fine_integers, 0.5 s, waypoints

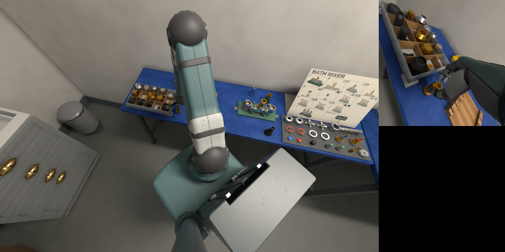R 483 -157 78, 0 0 -100, 93 -38 0, 29, tips 15 25 124, 21 69 125, 4 70 125. Base. Head -38 62. Camera -9 133 856, 37 -29 -88, -62 -79 0
48261,-15672,7794,26052,17525,-11,2924,1530,2544,12393,2126,6925,12494,414,7011,12497,0,0,0,-6627,10832

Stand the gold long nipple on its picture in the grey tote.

48306,-15677,7142,26039,17556,42,2525,1528,2767,12418,2109,6505,12541,415,6471,12522,-2,0,1,-6646,10832
